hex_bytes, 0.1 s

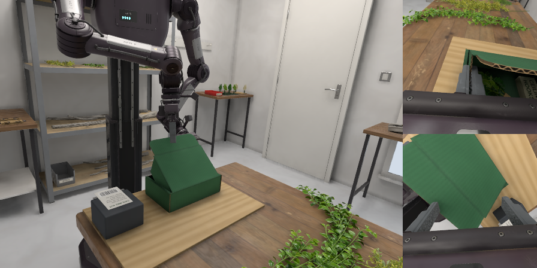R -85 281 885, 9 99 -11, 12 -12 -99, 110. L 20 388 985, 63 41 -67, -71 -5 -70, 2. Base. Camera 517, 2 29 96, 100 -7 0

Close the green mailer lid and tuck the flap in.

7DB7D183D800800800001800800800800800800F6D800800800
